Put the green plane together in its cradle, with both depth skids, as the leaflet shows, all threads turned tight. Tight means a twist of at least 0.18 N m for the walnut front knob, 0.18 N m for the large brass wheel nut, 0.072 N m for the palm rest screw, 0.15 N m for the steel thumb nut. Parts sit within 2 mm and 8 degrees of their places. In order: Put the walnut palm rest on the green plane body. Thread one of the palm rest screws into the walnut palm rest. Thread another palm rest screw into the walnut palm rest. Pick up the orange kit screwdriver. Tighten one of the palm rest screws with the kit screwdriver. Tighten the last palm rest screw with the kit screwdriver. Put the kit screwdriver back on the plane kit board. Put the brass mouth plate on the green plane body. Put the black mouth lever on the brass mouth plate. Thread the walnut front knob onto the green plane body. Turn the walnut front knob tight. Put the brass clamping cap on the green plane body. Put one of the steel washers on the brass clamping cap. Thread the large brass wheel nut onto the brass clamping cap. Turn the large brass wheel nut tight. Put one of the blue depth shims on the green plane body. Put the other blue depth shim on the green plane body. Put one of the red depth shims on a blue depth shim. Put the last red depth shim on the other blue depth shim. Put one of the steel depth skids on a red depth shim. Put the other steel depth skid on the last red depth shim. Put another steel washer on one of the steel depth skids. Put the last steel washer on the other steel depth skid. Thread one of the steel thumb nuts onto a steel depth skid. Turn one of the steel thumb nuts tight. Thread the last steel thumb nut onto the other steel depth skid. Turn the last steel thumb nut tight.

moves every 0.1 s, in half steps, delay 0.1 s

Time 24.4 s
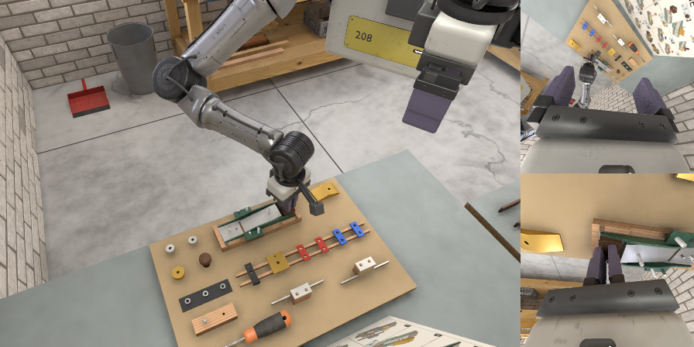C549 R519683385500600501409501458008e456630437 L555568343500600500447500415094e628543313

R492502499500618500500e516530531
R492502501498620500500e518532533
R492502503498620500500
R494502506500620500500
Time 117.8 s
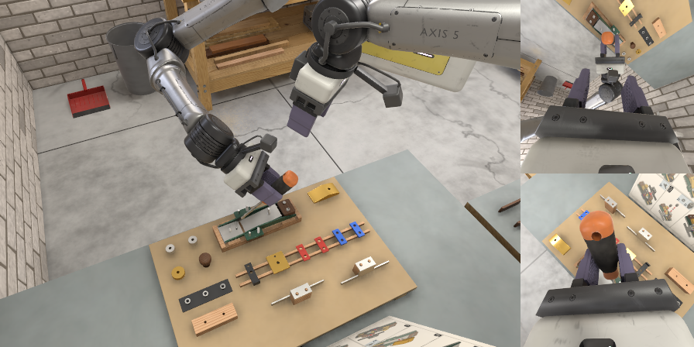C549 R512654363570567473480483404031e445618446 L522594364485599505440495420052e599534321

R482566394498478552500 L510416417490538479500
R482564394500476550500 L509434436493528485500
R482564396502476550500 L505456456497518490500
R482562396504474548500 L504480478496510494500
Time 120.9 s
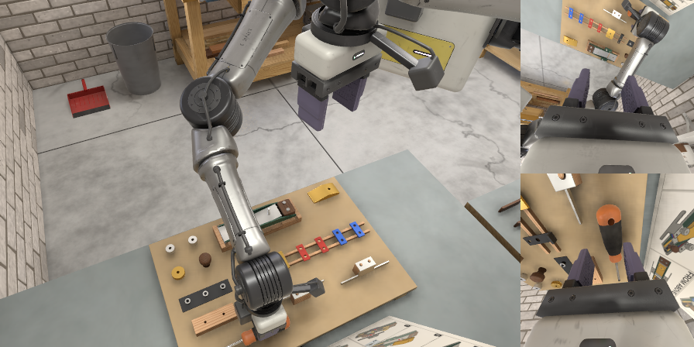C549 R505678322499600499540499408058e473610394 L524576347500600500421500439052e602531321

R533524621
R533538619
R527540596
R519536568e483518533
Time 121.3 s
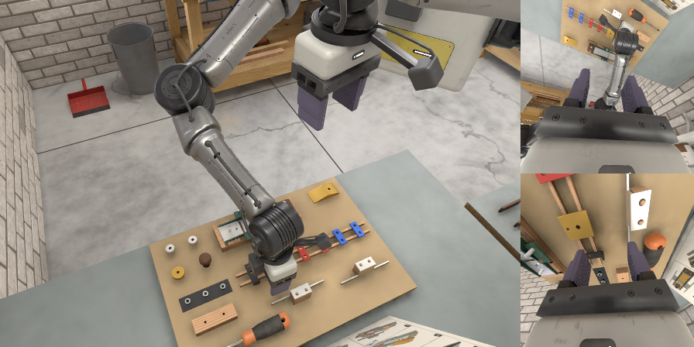C549 R511684346499600499540499408059e463616408 L525576347500600500421500439052e602531321

R511526539502498498500
R505512514
hold
R500500500
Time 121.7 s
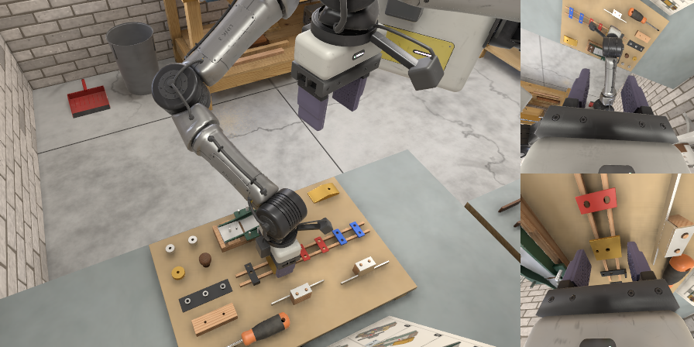C549 R513687351500600500541500409059e462617410 L524576347500600500421500439052e602531321

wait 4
R502508500
R502516500
R502518502
R500514500
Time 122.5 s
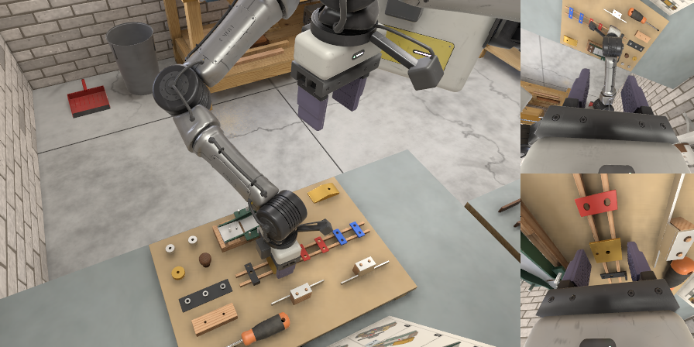C549 R513690351500600500541500409059e463619410 L525576347500600500421500439052e602531321

hold
R500502500
R500500500500500500495
hold
hold
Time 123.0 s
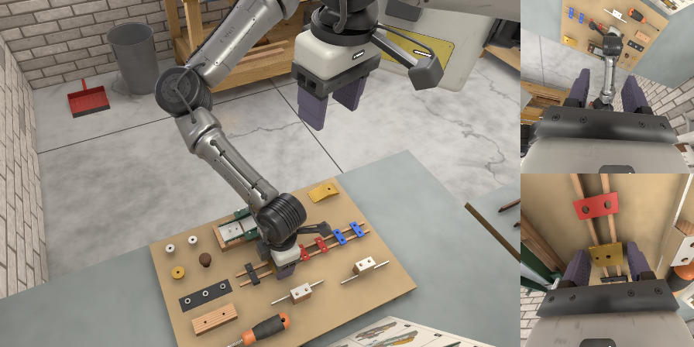C549 R513691351500600500541500409059e463619410 L524576347500600500421500439052e602531321

hold
hold
R500500500500500500495
hold
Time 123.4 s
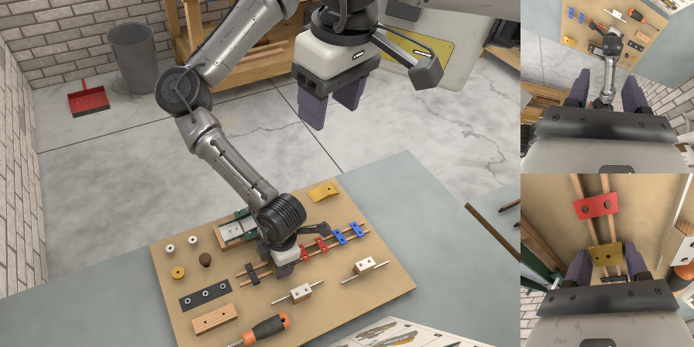C549 R513691351500600500541500409049e463619410 L524576347500600500421500439052e602531321

R500500500500500500495
hold
R500500500500500500495
hold
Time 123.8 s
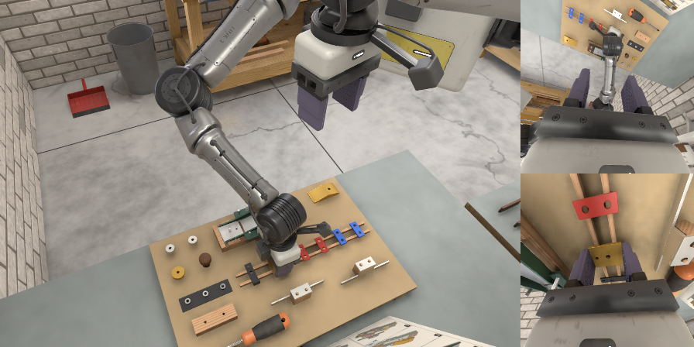C549 R513691351500600500541500409044e463619410 L524576347500600500421500439052e602531321

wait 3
R500496500
R500490500500504500500
R496472504500520500500
R487454509500540500500
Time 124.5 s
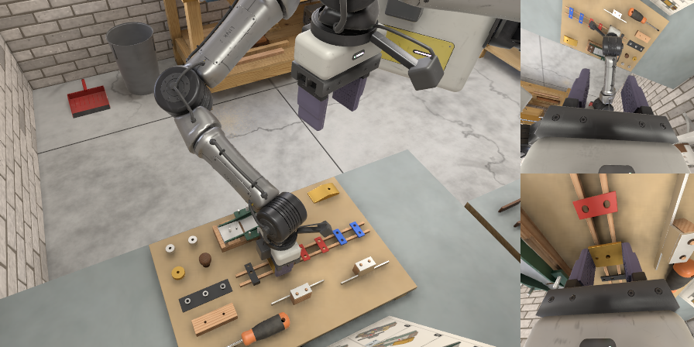C549 R512687351500600500531500405044e462618411 L525576347500600500421500439052e602531321

R462444523500568500500
R437446541500594500500
R418462556500608500500
R411482560502610500500
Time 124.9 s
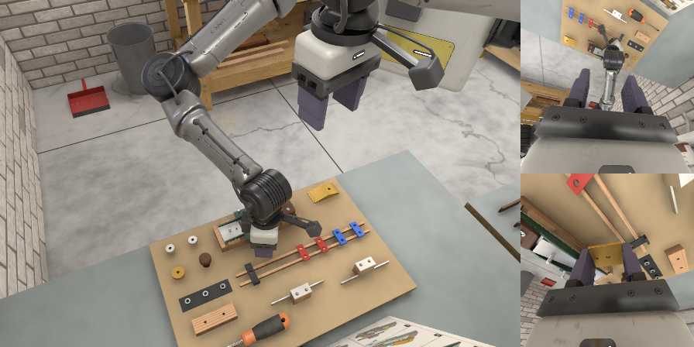C549 R498677361500600499462499407044e452617424 L524576347500600500421500439052e602531321

R418504554502610500500e466502584
R432520545500604500500e477506572
R458530529500580500500
R479532516500554500500
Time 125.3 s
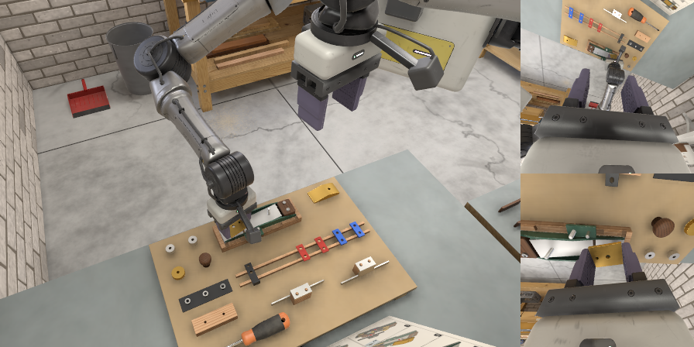C549 R486681369500600500415500448044e447618439 L524576347500600500421500439052e602531321

R494520504500528500500
R500508500
hold
R500500500
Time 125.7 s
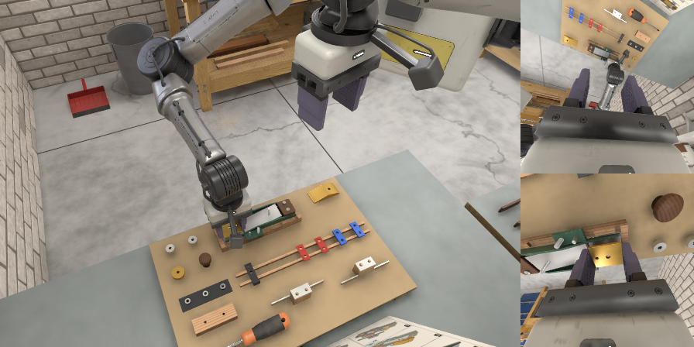C549 R485683370500600500409500459044e448620440 L524576347500600500421500439052e602531321

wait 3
R500500500498500500500
R502502502
R502508502
R500514502
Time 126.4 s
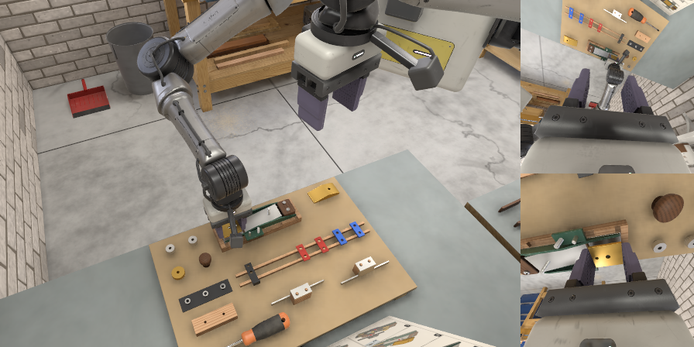C549 R485684370500600499409500459044e448620441 L524576347500600500421500439052e602531321

R500516500
R500514500
R500510500
R500506500
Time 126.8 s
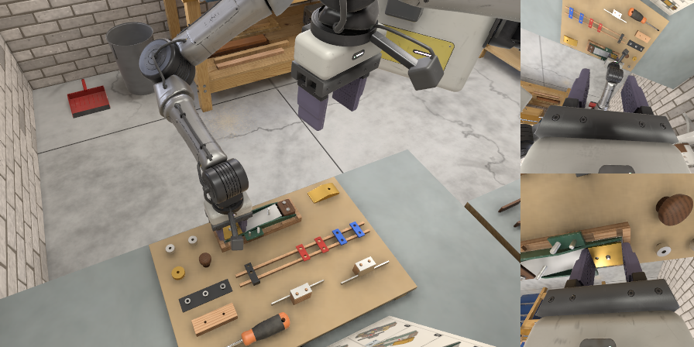C549 R485687370500600500409500459044e449622441 L525576347500600500421500439052e602531321

R500504500
hold
hold
R500500500500502500510
R500500500500502500507
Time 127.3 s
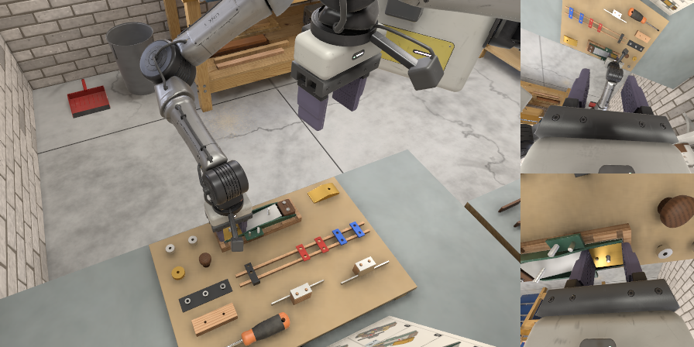C549 R485688370500600500409500459044e449622441 L524576347500600500421500439052e602531321

hold
hold
hold
hold
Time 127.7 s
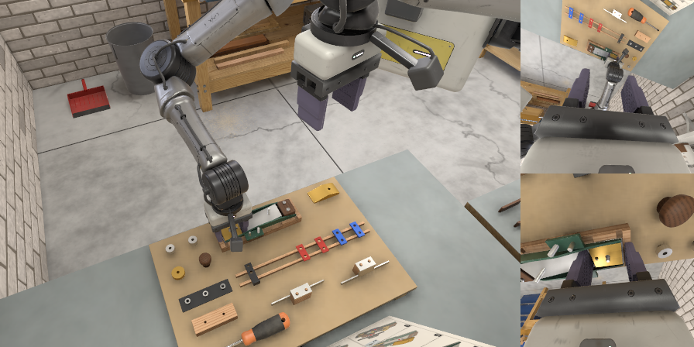C549 R485687370500600500409500459051e449622441 L524576347500600500421500439052e602531321

R500492500
R500474500
R505458490498500500495
R512452473
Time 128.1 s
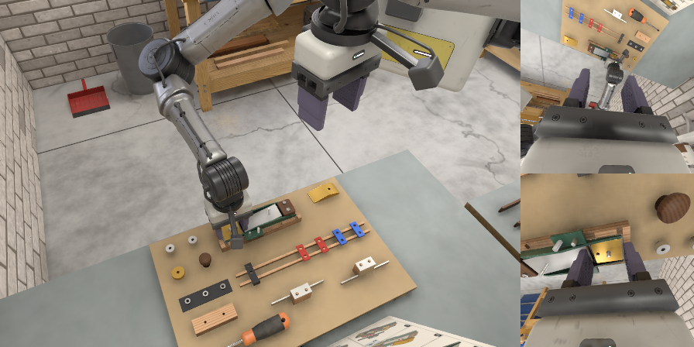C549 R485682369500600499409500459046e448620440 L524576347500600500421500439052e602531321

R528466446500500500495
R540492421
R547518411502498500495
R542532419
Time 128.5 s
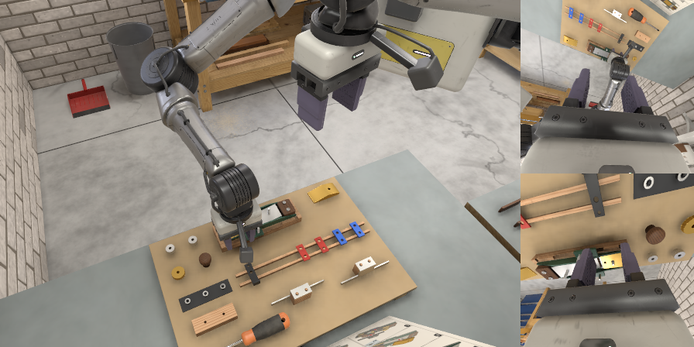C549 R493680354500600500409500459036e455622426 L524576347500600500421500439052e602531321

R531536440500500500495
R519534465
R507526484
R502514494
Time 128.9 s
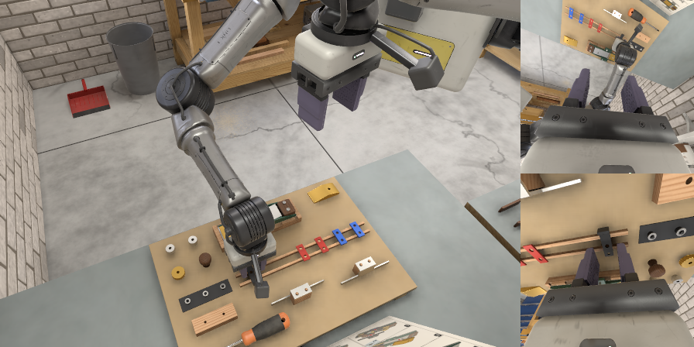C549 R498687345500600500409501459031e462625417 L525576347500600500421500439052e602531321

hold
hold
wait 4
R500508500
R500518500e502500496
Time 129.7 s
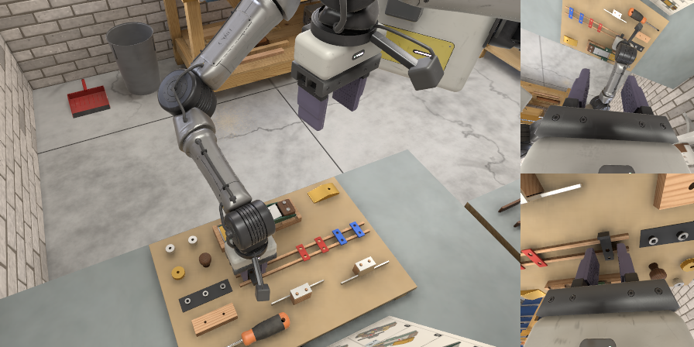C549 R498688345500600500409500459031e463626417 L524576347500600500421500439052e602531321

R500520500
R498514500500500502500
R500508500
hold
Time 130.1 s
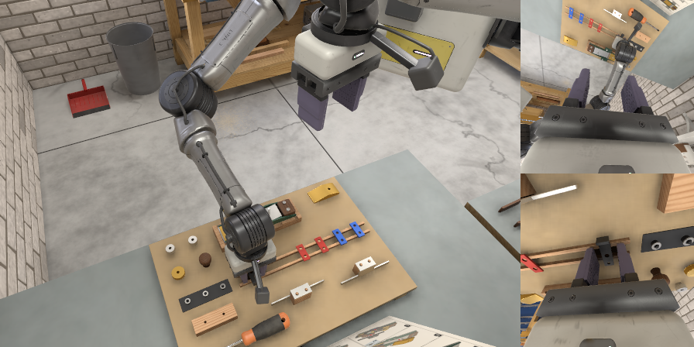C549 R498691345500600500409500459031e463626417 L524576347500600500421500439052e602531321

hold
R500502500500500500495
hold
hold
hold
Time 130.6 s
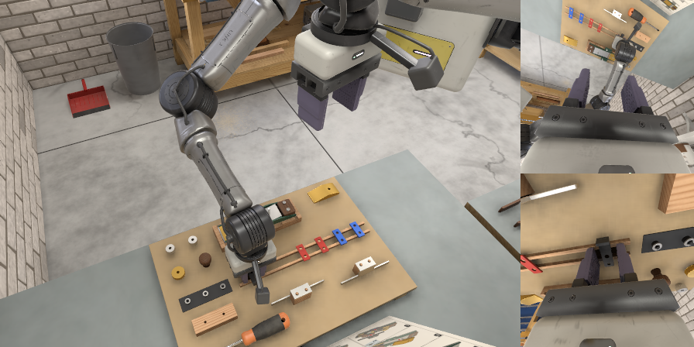C549 R498691345500600500409500459026e463626417 L525576347500600500421500439052e602531321

R498500500500500500495
hold
R500500500500500500495
hold
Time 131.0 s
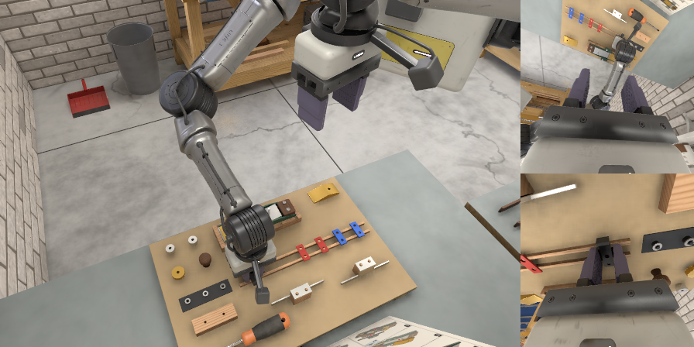C549 R498691345500600500409500459016e463626417 L524576347500600500421500439052e602531321

R500500500500500500495
hold
R500500500500500500495
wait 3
R500496498
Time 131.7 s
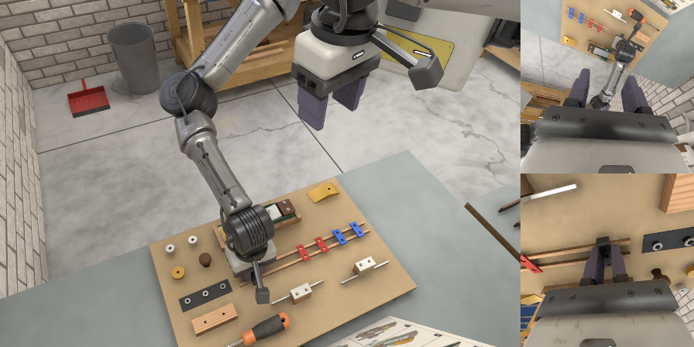C549 R498691345500600500409500459015e463626417 L524576347500600500421500439052e602531321

R500492500500504500500
R496480506500520500500
R491472517500540500500
R479468537500570500500
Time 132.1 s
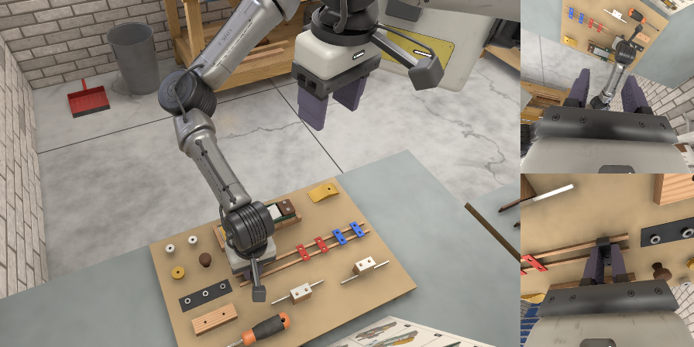C549 R497686347500600500402500480015e462626419 L525576347500600500421500439052e602531321

R472468556500596500500
R465472572500608500500
R462480575502610500500e472510580
R465490570502610500500e480510575
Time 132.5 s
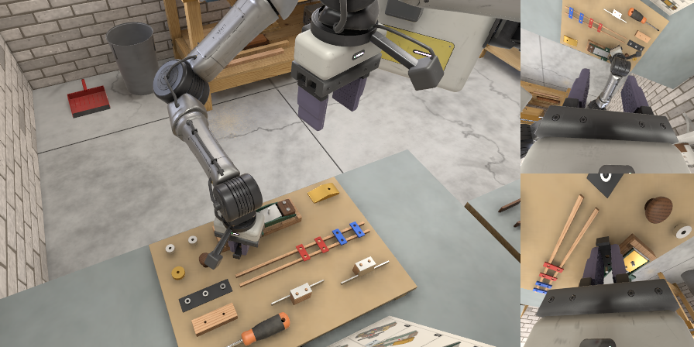C549 R489681362500600500417500556015e456628434 L524576347500600500421500439052e602531321

R470500558500604500500e491516568
R479512539500582500500e500518548
R491518519500554500500
R498512504500528500500
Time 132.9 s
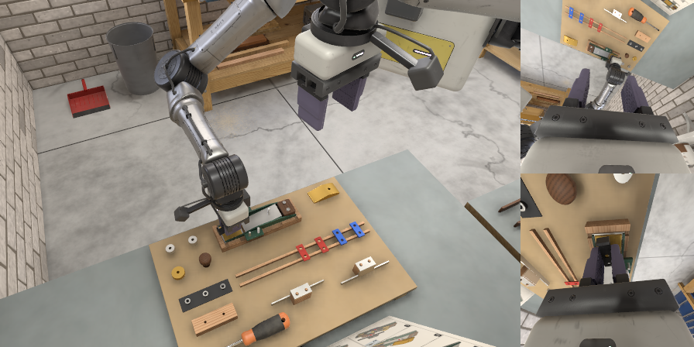C549 R485683370500600500456500590015e455632445 L524576347500600500421500439052e602531321

R500504500
hold
hold
hold
hold
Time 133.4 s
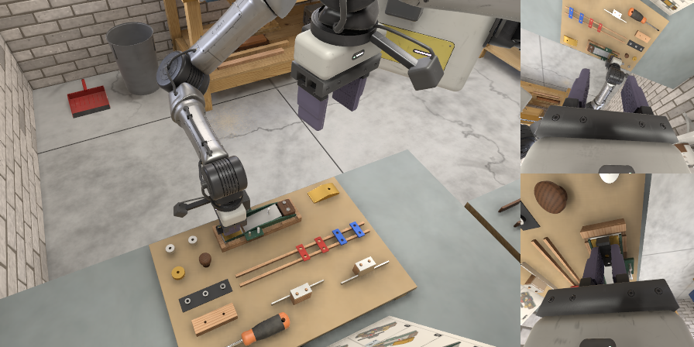C549 R485683370500600500459500591015e455632445 L524576347500600500421500439052e602531321

hold
R500504500
R500510500498500500500
R500514500
R500514500
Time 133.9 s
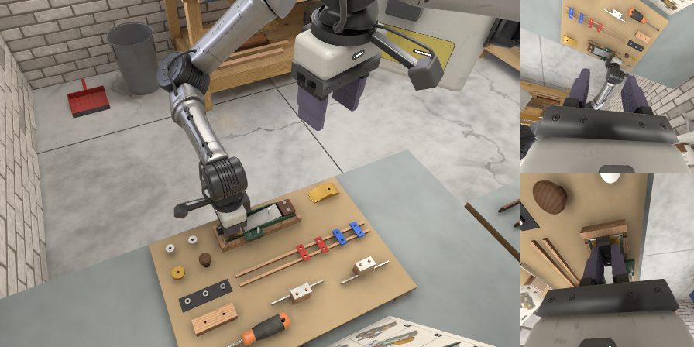C549 R485685370500600500459500591015e456633446 L524576347500600500421500439052e602531321

R500510500
R500506500
R500504500
hold
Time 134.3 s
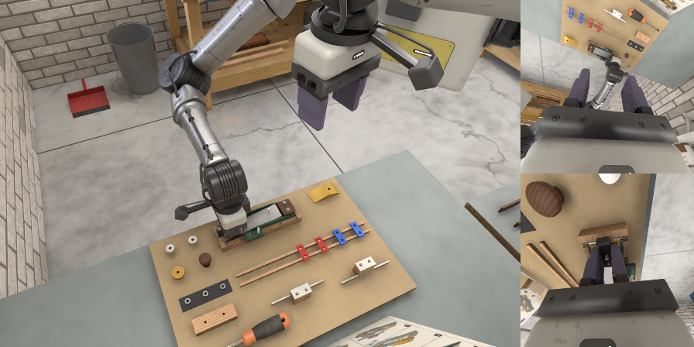C549 R485687370500600500459500591015e456633446 L524576347500600500421500439052e602531321

hold
R500500500500500500510
R500500500500500500505
hold
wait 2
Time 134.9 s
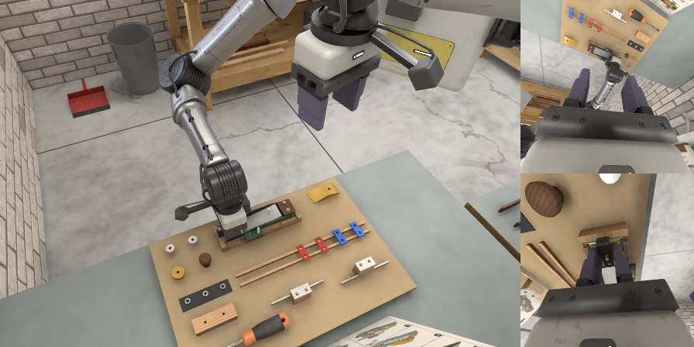C549 R485687370500600500459500591020e456633446 L524576347500600500421500439052e602531321

hold
R500496500
R500490500
R496480494500492500521
R491472485500476500500
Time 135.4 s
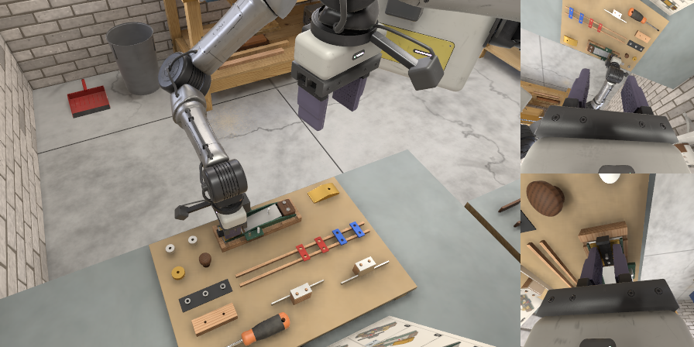C549 R485685370500600500459500591020e455632445 L525576347500600500421500439052e602531321

R478474468500450500500
R462484447500422500500
R455494436500406500500
R455504436500402500500
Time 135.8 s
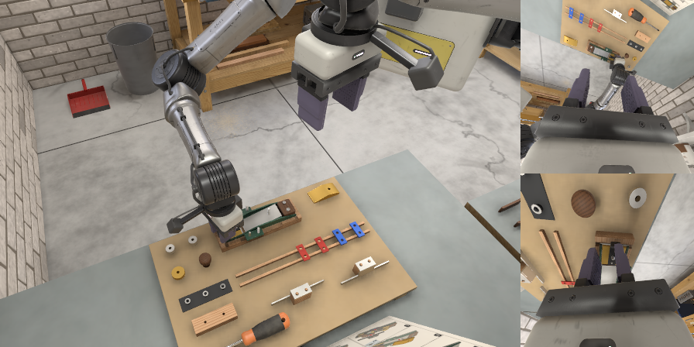C549 R478681359501600500418501557038e453626437 L524576347500600500421500439052e602531321

R462510449500414500500
R476514468500436500500
R489512483500462502500
R496508496
